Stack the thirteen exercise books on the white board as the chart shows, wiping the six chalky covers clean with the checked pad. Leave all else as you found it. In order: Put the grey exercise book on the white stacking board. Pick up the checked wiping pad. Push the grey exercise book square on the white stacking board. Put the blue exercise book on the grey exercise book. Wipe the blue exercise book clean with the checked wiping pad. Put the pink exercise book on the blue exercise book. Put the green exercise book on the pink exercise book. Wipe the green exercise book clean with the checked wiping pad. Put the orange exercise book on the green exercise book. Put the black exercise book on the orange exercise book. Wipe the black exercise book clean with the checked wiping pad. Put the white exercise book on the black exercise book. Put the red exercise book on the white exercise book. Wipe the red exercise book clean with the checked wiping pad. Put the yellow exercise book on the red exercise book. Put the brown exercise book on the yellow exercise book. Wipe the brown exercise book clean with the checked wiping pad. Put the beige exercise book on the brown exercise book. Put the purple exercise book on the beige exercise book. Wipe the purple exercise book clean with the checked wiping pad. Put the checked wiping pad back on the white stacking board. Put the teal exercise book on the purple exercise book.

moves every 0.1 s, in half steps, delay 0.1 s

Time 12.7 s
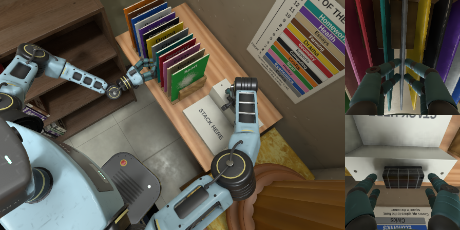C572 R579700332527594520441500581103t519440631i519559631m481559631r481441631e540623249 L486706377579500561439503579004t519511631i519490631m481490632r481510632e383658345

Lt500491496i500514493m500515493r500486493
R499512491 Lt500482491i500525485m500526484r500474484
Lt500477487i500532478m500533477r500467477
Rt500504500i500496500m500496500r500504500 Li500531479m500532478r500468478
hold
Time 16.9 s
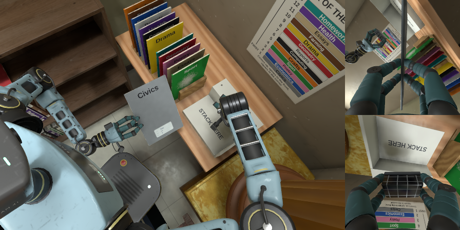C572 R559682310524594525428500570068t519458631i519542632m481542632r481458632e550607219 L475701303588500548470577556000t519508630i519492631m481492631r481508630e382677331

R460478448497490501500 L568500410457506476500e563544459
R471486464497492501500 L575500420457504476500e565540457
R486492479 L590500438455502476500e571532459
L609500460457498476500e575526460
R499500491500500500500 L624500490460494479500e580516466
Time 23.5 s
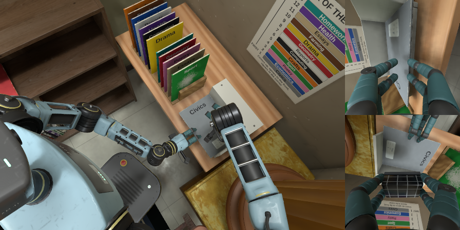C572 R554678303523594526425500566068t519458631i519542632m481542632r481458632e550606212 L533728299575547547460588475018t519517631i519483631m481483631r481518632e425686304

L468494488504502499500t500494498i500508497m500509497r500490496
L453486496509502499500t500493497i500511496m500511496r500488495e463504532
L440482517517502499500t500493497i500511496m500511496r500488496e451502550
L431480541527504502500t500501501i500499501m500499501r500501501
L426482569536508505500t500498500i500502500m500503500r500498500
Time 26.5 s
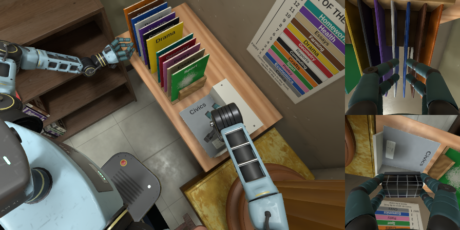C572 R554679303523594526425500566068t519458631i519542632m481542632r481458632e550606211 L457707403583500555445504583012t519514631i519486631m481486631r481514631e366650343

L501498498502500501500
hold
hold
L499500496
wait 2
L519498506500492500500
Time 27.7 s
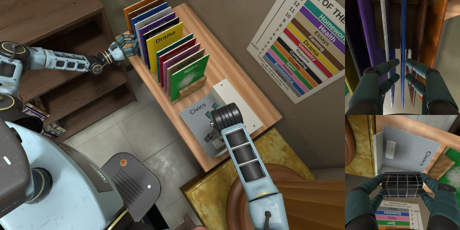C572 R554679303523594526425500566068t519458631i519542632m481542632r481458632e550606211 L464707409580500561439503579005t519510632i519489631m481489631r481512631e371654344

L510498501t500494499i500505500m500500501r500496500
Lt500499499i500501500m500499500r500496500
Lr500496500
Lr500498500
L503498497t500490496i500515494m500514494r500489495
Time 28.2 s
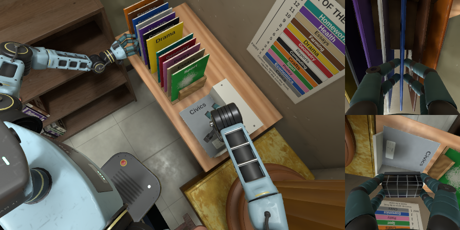C572 R553678303523594526425500566068t519458631i519542632m481542632r481458632e550606211 L465707410579500561439503579004t519509631i519489632m481488631r481509631e373654344

L502498494t500482491i500527485m500526486r500477486
L491494489t500476487i500534477m500534479r500469479
L475490478t500477487m500532479r500470479
L446486458m500531480
L418482439502502501500
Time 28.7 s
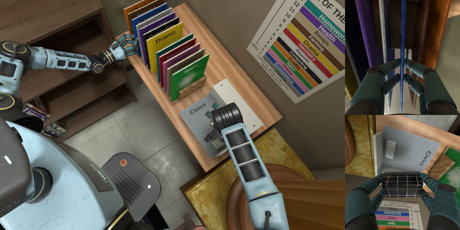C572 R554679303523594526425500566068t519458631i519542632m481542632r481458632e550606211 L463706409579500561439503579000t519507631i519492631m481491630r481507630e371653344

L396484424
Rt500519499m500469494 L385484418503506499500
L380488415503506499500
L380488413501508498500
L391488406499508496500
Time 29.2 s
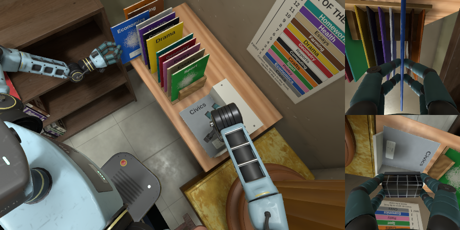C572 R554678303523594526425500566068t519458631i519542632m481542632r481458632e550606211 L440703393581501559441502581000t519507630i519492631m481491630r481507630e352642337

L408490396494508494500
L449492388487508488500
L491494380480508483500
L534496376471508479500
L562498373468506475500
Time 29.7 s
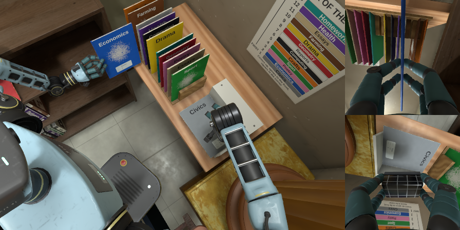C572 R554678303523594526425500566068t519458632i519542632m481542632r481458632e550606211 L429702373583501555445512583000t519507630i519492631m481491630r481507630e345635332

L577498373464506474500
L584500371464506474500e535554521
L584500371461508476500
L584498371461508476500
L583500373461508476500
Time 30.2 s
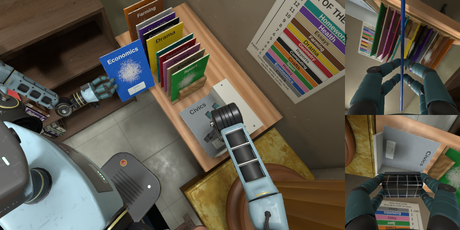C572 R554678303523594526425500566068t519458632i519542632m481542632r481458632e550606211 L445701349585500552452542577000t519507630i519492631m481491630r481507630e349642334

L583500373461506476500
L583498373461506476500
L583498373461506477500e571588499
L582498370461506477500e578588491
L583498373463506478500e583588482
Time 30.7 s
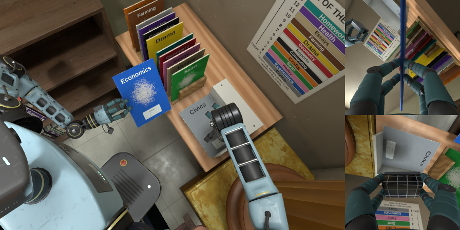C572 R554679303523594526425500566068t519458632i519542632m481542632r481458632e550606212 L463701321587500549465571561000t519507630i519491631m481491631r481507630e364664334

L583500373463508478500e583584469
L583500373461508477500t500479488e584582459
L586500376459506477500e587576449
L594500385458504479500
L610500406458502479500
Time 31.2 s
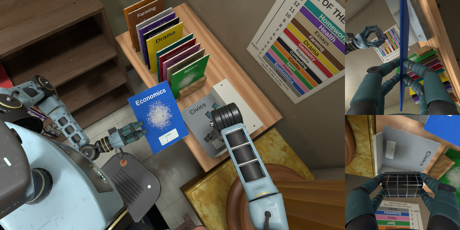C572 R554678303523594526425500566068t519458632i519542632m481542632r481458632e550606212 L479701299589500546478588542000t519506630i519491631m481491631r481506630e379680327

L624500436458498479500
L635500475462494480500
L639500505464492481500e598512467
L637500530470490482500t500480489i500534476m500532478e592500478
L629500542472488483500e589492483
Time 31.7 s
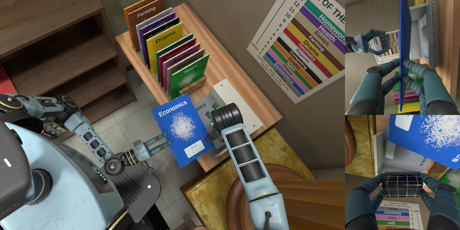C572 R554679303523594526425500566068t519458632i519542632m481542632r481458632e550606212 L507701291586500550492599514000t519506630i519491631m481490631r481506630e404690311

L613500541477490487500
L591502537480490490500
L567502527486494491500
L545502518491496495500
L524502510
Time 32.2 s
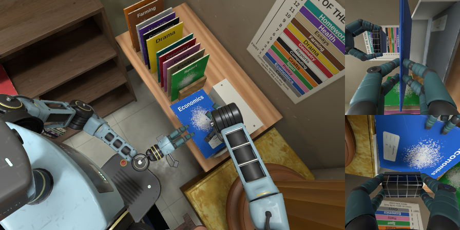C572 R554679303523594526425500566068t519458632i519542632m481542632r481458632e550606212 L525701297583500556499600501000t519506630i519491631m481490631r481506629e416689307

hold
hold
hold
hold
L503512499
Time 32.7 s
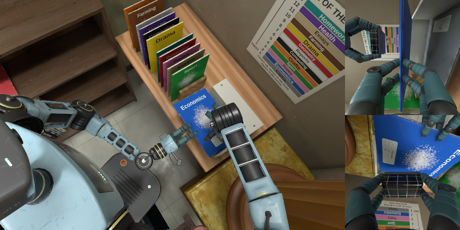C572 R554678303523594526425500566068t519458632i519542632m481542632r481458632e550606212 L527701299583500556500600500000t519506630i519491631m481490631r481506629e418689306

L505526497t500481490m500533478r500472481
L508554496500500500500
L512576495499500502500
L514592494499500504500
L514594496496500507500
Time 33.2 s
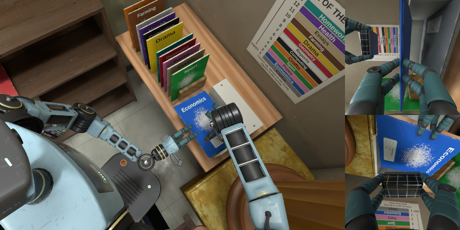C572 R554678303523594526425500566068t519458632i519542632m481542632r481458632e550606212 L528709299583501556499600500000t519506630i519491631m481490631r481506629e419689304

L510578495492502512500
L508558496486502519500i500535475e506496500
L505542497482502526500e498496512
L504532499480500531500
L504528499479502533500
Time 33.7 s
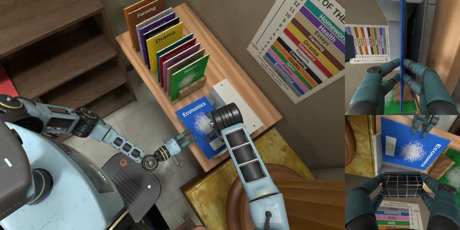C572 R554678303523594526425500566068t519458632i519542632m481542632r481458632e550606212 L530723298582514555488599492000t519507630i519491631m481491631r481506630e422689299

L503524499480502531500
L503522497484502526500m500531479r500470479
L503522497488502519500
L503524497i500533477m500529481r500468478
L503524497t500483492i500525484m500522487r500475485
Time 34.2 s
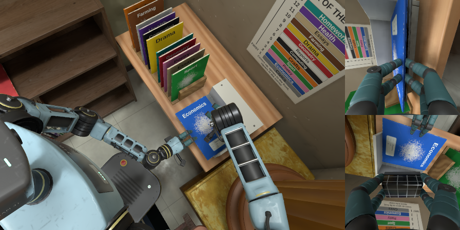C572 R554678303523594526425500566068t519458632i519542632m481542632r481458632e550606212 L531729298578536551470593480000t519509631i519493630m481493629r481509631e422689300

L501520496t500494498i500509496m500508497r500490496
Lt500501499i500499500m500498500r500501499
Lt500502499i500496500m500496500r500502499
Lt500504499i500495500m500495500r500504499
Lt500507499i500492500m500491500r500507499
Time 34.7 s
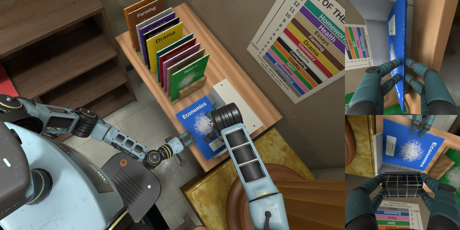C572 R554678303523594526425500566068t519458632i519542632m481542632r481458632e550606212 L531731298578537551469593480005t519511631i519490630m481490630r481511631e422689299

Lt500506500i500492500m500490501r500506500
L501500498i500495500m500494501r500503500
L497500495t500501500i500498500m500499501
L479500485
L462498474i500501500
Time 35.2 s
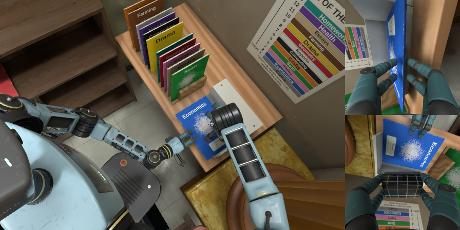C572 R554678303523594526425500566068t519458632i519542632m481542632r481458632e550606212 L531731298578537551469593480019t519517631i519482631m481482631r481517631e422689299

L462484474500502500500
L476470484500504500500
L510470503e499494529
L536482519e522486524
L547492523
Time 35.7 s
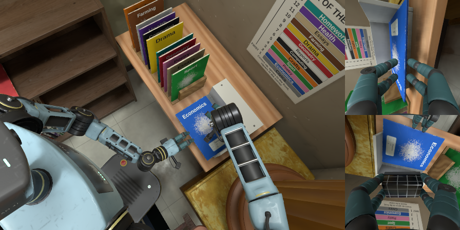C572 R553678303523594526425500566068t519458632i519542632m481542632r481458632e550606212 L527727296579537549469593480018t519517631i519483630m481483631r481517631e419690302

L544498520
L529500513
hold
L506502502
Li500500501r500500501
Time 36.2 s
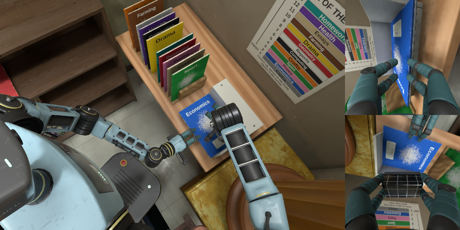C572 R554678303523594526425500566068t519458632i519542632m481542632r481458632e550606212 L533726299579537549469593480018t519517631i519483630m481483631r481517630e423688301

hold
hold
R499508497 L495502494
R496514499 L485500489t500499500i500501500
R489528503 L469494491504502499500t500496499i500508497m500507498r500493498
R480542504 L455486497508502500500t500490496i500516493m500516494r500485494
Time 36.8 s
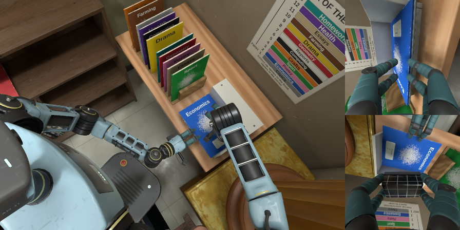C572 R553680304523594526425500566068t519458632i519542632m481542632r481458632e550606213 L531726298579537549468593480015t519516631i519485631m481484631r481516631e421689302

R470560510e501528557 L443480516516502503500t500485494i500523489m500523490r500477489
R462578514e503544566 L436476539525502506500t500500501i500501500m500501500r500499500
R457594518e502562574 L431472569533506508500t500506504i500490505m500491504r500508504
R452606521e499572579 L428466591539508510500t500506503
R449612522e495582578 L426464603543512511500
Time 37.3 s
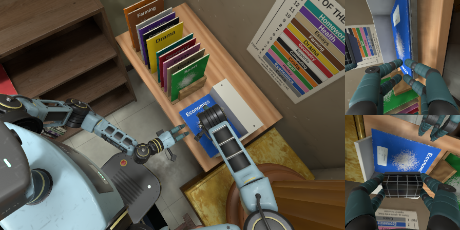C572 R546696307523594525425501566068t519458632i519542632m481542632r481458632e551615221 L518720307579532552464593497008t519514631i519489630m481488630r481512630e409689312

R447616523e488588578 L426462605544512514500r500503501
R447616521e481592576 L433466595546512514500
R450614520e477596568 L443470583548510515500e440454573
R463602512e478588552 L457478564548510515500
R479588502e479584533 L466484548548510515500
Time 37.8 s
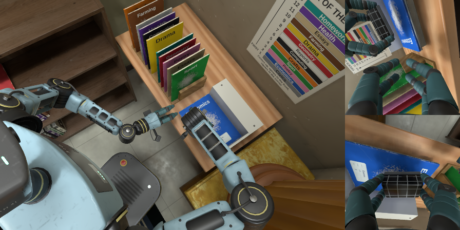C572 R536716312523594525425501566068t519458632i519542632m481542632r481458632e550628231 L506714325581524554457587525012t519515631i519486631m481485631r481514631e397682325

R508556475502500501500e494568494 L474486538545508516500
R532530445e506546460 L478488531545508516500
R554512420e516520434 L478490531547508517500
R568508410500502500500e517502432 L479490529547508517500
R576508438500508500500 L479492529547506517500
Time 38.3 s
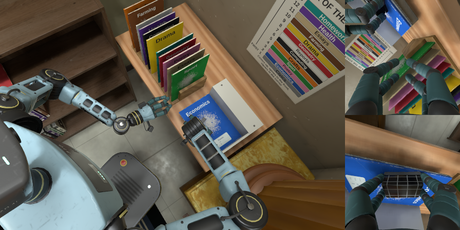C572 R539725306522594526425500566068t519458632i519542632m481542632r481458632e550639225 L501711333582516555451569554012t519515631i519486631m481485631r481514631e392677332

R584508478500514500500 L480492531545504516500
R598508522498522499500 L480492531545504516500
R608508550500526500500 L479490533545504518500
R610508563500528500500 L480490531547504519500
R599504560500526500500 L480492531547502519500
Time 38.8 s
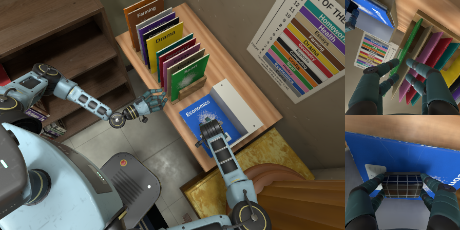C572 R557725305525594523433500574067t519458632i519542632m481541632r481458632e552639220 L496709340583508556447542574012t519515631i519486631m481485631r481514631e388673336

R557488539e480504565 L480492531545502516500
R509470518501506498500e490488541 L482492532543502515500
R455466503503492499500 L484492537538500514500
R415472499503484499500 L486492538531500514500
R385486498501478498500 L491494535520500510500
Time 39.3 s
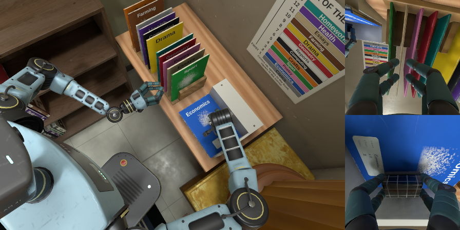C572 R563721312526594521438500579067t519458632i519542632m481541632r481458632e550638227 L493707348583501556445512582012t519515631i519486631m481485631r481514631e385669338

R376496502501476498500 L496498528513500506500
R379504500500476500500 L499502516507500504500
R392510498500480500500e484506545 L500502506
R420524496499484502500 Le504492508
R452536500
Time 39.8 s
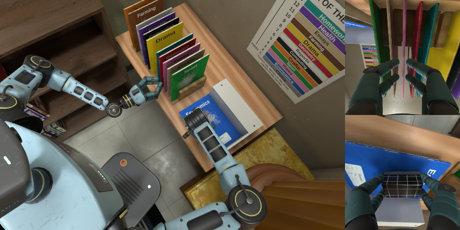C572 R537721313523594525426500568067t519458632i519542632m481541632r481458632e549638230 L492707353583500556445503583012t519515631i519486631m481485631r481514631e384667340

R495534511499500502500
R532524525500510500500
R568510544500520500500
R595508559500526500500
R605508562500528500500 L503502499
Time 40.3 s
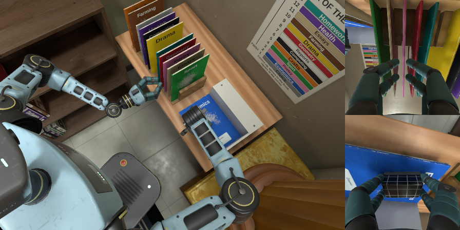C572 R543725320524594523431500572067t519458632i519542632m481541632r481458632e546641236 L491706352583500556444503583012t519515631i519486631m481485631r481514631e384666340

R602508550500528500500
R592506514501522498500
R584508473
R578508436
R570502415
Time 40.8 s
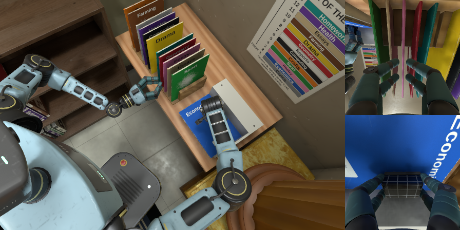C572 R559725324527594520441500581067t519458632i519542632m481541632r481458632e544642240 L491706353583500556444503583012t519515631i519486631m481485631r481514631e384666340

R546472424501500498500e524478457
R520438448500496500500e519466466
R497402470500492500500e515450478
R481382473500488500500
R471376470500486500500
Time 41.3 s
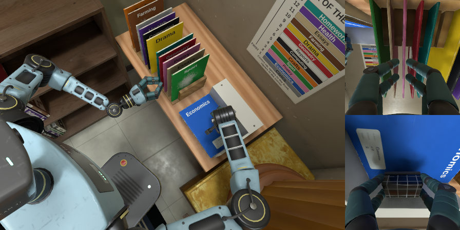C572 R565713313527594521438500579067t519458632i519542632m481541632r481458632e551635225 L492706353583500556445503583012t519515631i519486631m481485631r481514631e384666340

R467376465500484500500
R462378459500482500500
R460380459498480499500
R462388461498482499500
R467402465498484499500e500462487
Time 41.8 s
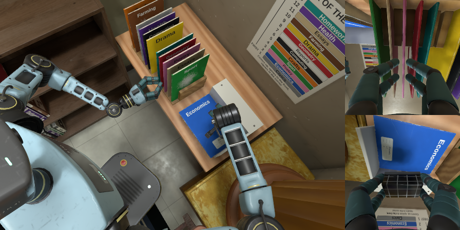C572 R558688306525594525429500571067t519458632i519542632m481541632r481458632e553625214 L492706353583500556445503583012t519515631i519486631m481485631r481514631e384666340

R475426471499488502500e498468499
R484448478499490502500
R492470485
R497486491
hold
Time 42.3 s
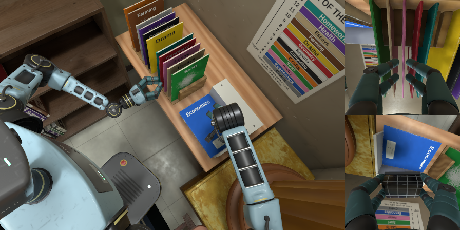C572 R554677303522594526425500566067t519458632i519542632m481541632r481458632e553621209 L492706353583500556444503583012t519515631i519486631m481485631r481514631e384666340

hold
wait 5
L519498508500492500500
L535498517500486500500
L545498524500486500500
L541500523t500495500i500505500m500505500r500495500
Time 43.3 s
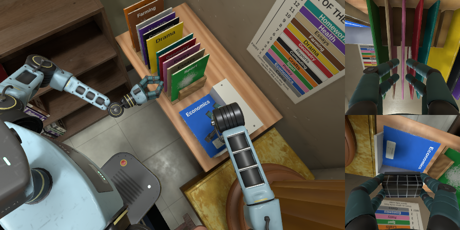C572 R554677303522594526425500566067t519458632i519542632m481541632r481458632e553621209 L495706355581500559441503581012t519515631i519486631m481485631r481514631e388668340

L529500515500496500500
L518500510t500495500i500505500m500505500r500495500
Lt500495500i500505500m500505500r500495500
Lt500499500i500501500m500501500r500495500
Lt500495498i500508497m500507497r500493497
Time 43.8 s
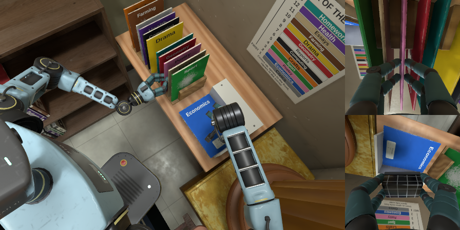C572 R554677303522594526425500566067t519458632i519542632m481541632r481458632e553621209 L499706358579500561439503579003t519510632i519490632m481490632r481510632e391669339

L503500497t500487493i500521489m500520489r500481489
Lt500479488i500531479m500531480r500471480
Lt500478487i500533477m500532478r500469478
L490496491t500479488i500532478m500531479r500470479
L475492480502500501500
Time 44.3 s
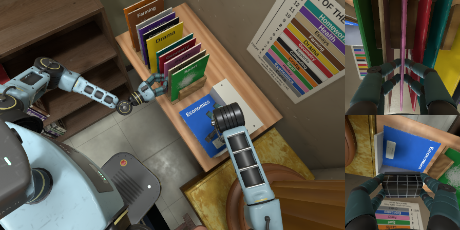C572 R554677303522594526425500566067t519458632i519542632m481541632r481458632e553621209 L500706358579500561439503579000t519508630i519492631m481491630r481507630e392669339

L447488461
L422484442502502501500e440482505
L401486428502504501500e426476502
L389486420502506501500
L381490417503506499500
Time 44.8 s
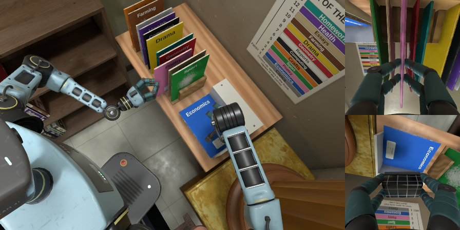C572 R554677303522594526425500566067t519458632i519542632m481541632r481458632e553621209 L487704349580500560440502580000t519508630i519492631m481492630r481507630e383667340

L380490415501506498500
L387492411497506495500
L401492407494508494500
L434492409485508487500e464490487
L468494413475508480500e490506491
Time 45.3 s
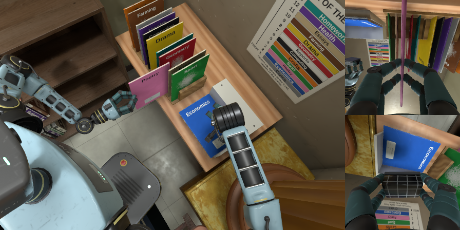C572 R554677303522594526425500566067t519458632i519542632m481541632r481458632e553621209 L464702332583501556444505583000t519508630i519492631m481492630r481507630e366662337

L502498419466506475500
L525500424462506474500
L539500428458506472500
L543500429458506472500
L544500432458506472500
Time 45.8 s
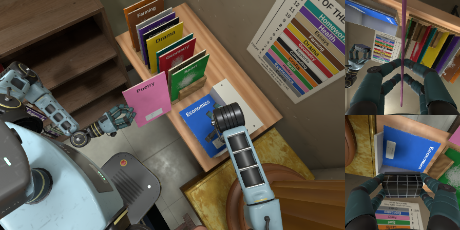C572 R554677303522594526425500566067t519458632i519542632m481541632r481458632e553621209 L466701317585501553450534580000t519508630i519492631m481492630r481507630e368668333

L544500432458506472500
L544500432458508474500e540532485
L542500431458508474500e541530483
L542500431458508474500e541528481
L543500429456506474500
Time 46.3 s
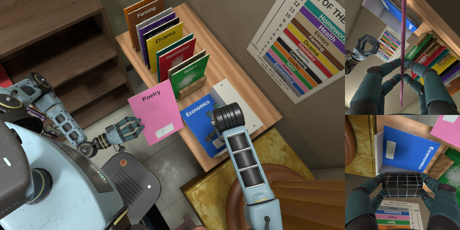C572 R554677303522594526425500566067t519458632i519542632m481541632r481458632e553621209 L474701304587500549462565566000t519508630i519492631m481491630r481507630e377677328

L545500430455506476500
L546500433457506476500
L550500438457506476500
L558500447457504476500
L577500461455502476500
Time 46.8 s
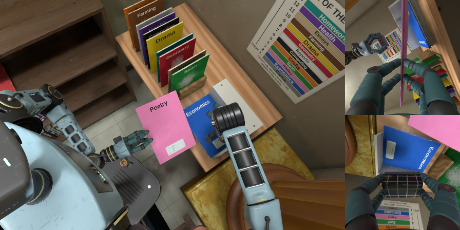C572 R554677303522594526425500566067t519458632i519542632m481541632r481458632e553621209 L484701291589500546477587544000t519507630i519492631m481491630r481507630e386685320

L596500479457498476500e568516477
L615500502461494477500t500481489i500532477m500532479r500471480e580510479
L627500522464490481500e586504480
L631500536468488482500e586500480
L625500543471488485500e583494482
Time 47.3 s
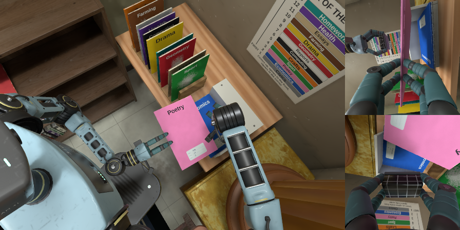C572 R554677303522594526425500566067t519458632i519542632m481541632r481458632e553621209 L505701290587499550491598516000t519507630i519492631m481491631r481506630e400690312

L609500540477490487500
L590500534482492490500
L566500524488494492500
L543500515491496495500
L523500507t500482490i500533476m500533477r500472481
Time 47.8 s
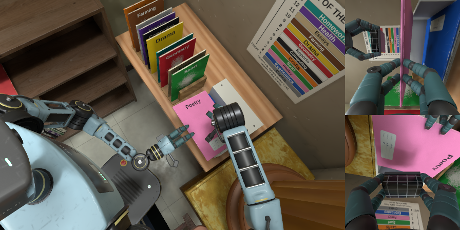C572 R554677303522594526425500566067t519458632i519542632m481541632r481458632e553621209 L525701298583500556499600501000t519507629i519491631m481491631r481506630e417689306

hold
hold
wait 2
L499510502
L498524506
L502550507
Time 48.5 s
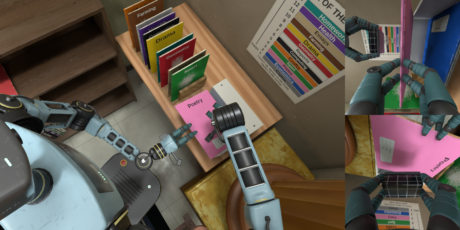C572 R554677303522594526425500566067t519458632i519542632m481541632r481458632e553621209 L526701299583500556500600500000t519507629i519492631m481491631r481506630e418689306

L507574504499502502500
L510590501499502504500
L511592499496502507500
L509580499491500514500
L507562498485502521500e508498500
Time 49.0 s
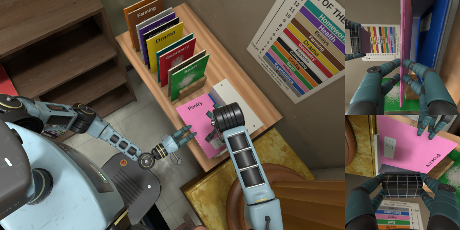C572 R554677303522594526425500566067t519458632i519542632m481541632r481458632e553621209 L528715300583502556498600499000t519507629i519491631m481491631r481506630e419689303

L506546500484502524500t500483491r500473482
L504538499484502524500
L504534499487502523500t500482491i500534475r500471482
L503530497488502517500
L504528495t500481490i500532477m500530480r500470480
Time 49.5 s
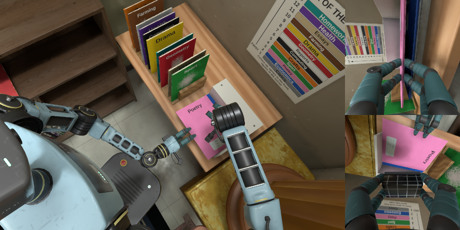C572 R554677303522594526425500566067t519458632i519542632m481541632r481458632e553621209 L529725301582520554484598489000t519508630i519493630m481493630r481508630e420689301

L504524495496502505500t500485492i500525484m500523486r500475486
L504518495499502504500t500494498i500509496m500508497r500491496
Lt500501500i500499500m500499500r500501500
L501506496t500502499i500496500m500496500r500503499
Lt500504499i500495500m500495500r500504499
